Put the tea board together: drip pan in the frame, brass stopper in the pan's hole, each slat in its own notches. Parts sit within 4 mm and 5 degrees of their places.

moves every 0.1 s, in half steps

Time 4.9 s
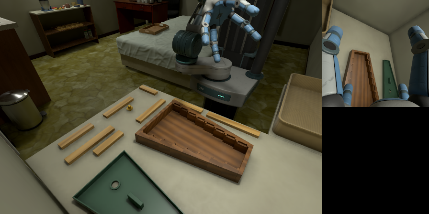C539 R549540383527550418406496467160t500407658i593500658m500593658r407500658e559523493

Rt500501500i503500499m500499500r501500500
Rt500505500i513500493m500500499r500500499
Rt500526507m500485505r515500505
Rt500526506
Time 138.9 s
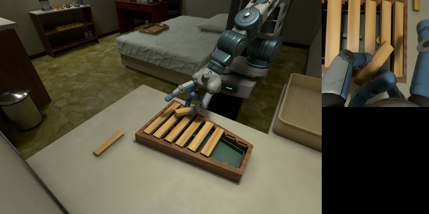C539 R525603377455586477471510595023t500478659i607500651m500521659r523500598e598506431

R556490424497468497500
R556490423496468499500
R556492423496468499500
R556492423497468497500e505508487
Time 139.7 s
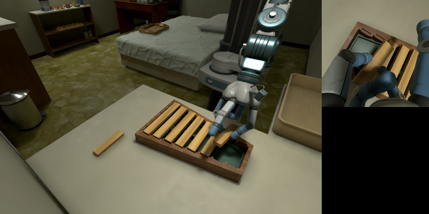C539 R550600343473586457431515571023t500478659i607500651m500521659r523500598e601509425

R547514439497472497500
R533528454498478498500
R518532473498484500500
R507528489498490500500
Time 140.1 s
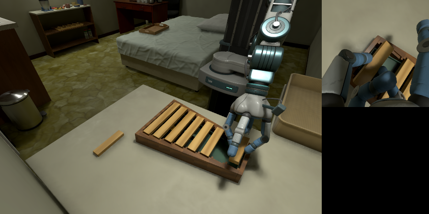C539 R556606334481586453421516560023t500478659i607500651m500521659r523500598e598511419

R500516498
hold
R500500502
hold
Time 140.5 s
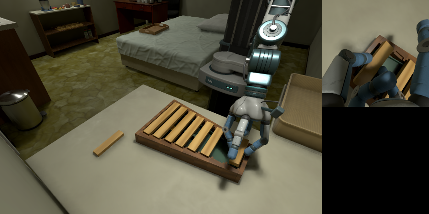C539 R556607334482586452421516559023t500478659i607500651m500521659r523500598e597512418

hold
hold
R502500502502500498500
R503504503505500497500
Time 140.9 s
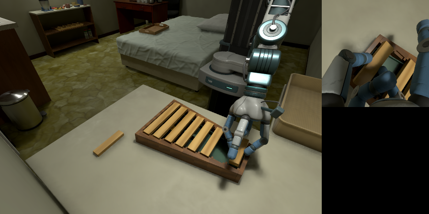C539 R556608334482586453421516559023t500478659i607500651m500521659r523500598e597512418

R502506500
R500508500
R497506497
R495504497
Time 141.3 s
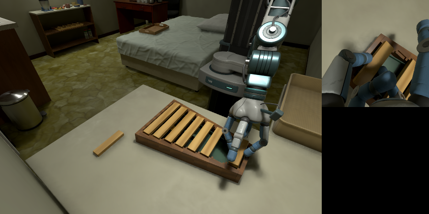C539 R556609334483587454421516559023t500478659i607500651m500521659r523500598e597512417

R497504497497500503500
R500506502493500505500
R499504504
R497504503
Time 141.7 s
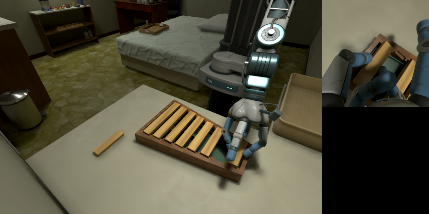C539 R556610334481585451421516559023t500478658i607500651m500521659r523500598e597513417

R500504502
R502504502
hold
R500500500
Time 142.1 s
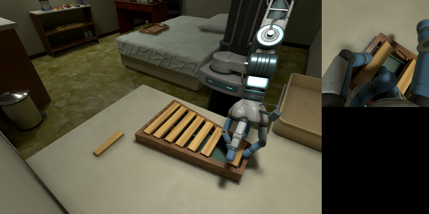C539 R556611334481585451421516559023t500478658i607500651m500521660r523500598e597513417

hold
hold
Rt500494500m500499500
Rt500491500m500499500
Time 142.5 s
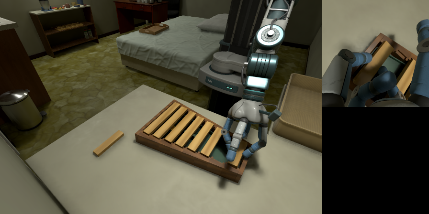C539 R556611334481585451421516559026t500476658i607500651m500521660r523500598e597513417

Rt500490499m500499500
Rt500494500m500501500
Rt500501500m500501500
Rt500505501
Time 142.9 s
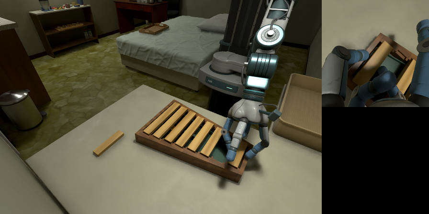C539 R556611334481585451421516559032t500470658i607500651m500521660r523500598e597513417

Rt500506500m500501499
Rm500502498
Rt500503499m500503499
Rm500502499
